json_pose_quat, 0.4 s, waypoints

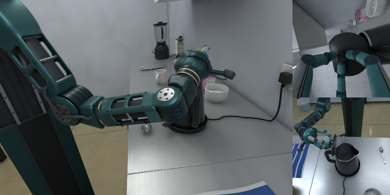R 387 397 292, -44 90 -8, -55 -34 -77, 23, tips 0 -20 152, 18 10 154, -17 10 153. Camera 632 -101 436, -62 65 -43, 76 65 -10
{"arm": {"position": [0.387, 0.397, 0.292], "rotation": [0.568, -0.731, 0.088, 0.368], "gripper": 0.023, "thumb": [0.000, -0.020, 0.152], "index": [0.018, 0.010, 0.154], "middle": [-0.017, 0.010, 0.153]}}

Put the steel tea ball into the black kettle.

{"arm": {"position": [0.396, 0.346, 0.284], "rotation": [0.551, -0.770, 0.070, 0.315], "gripper": 0.060, "thumb": [0.000, -0.038, 0.153], "index": [0.034, 0.019, 0.152], "middle": [-0.033, 0.020, 0.152]}}
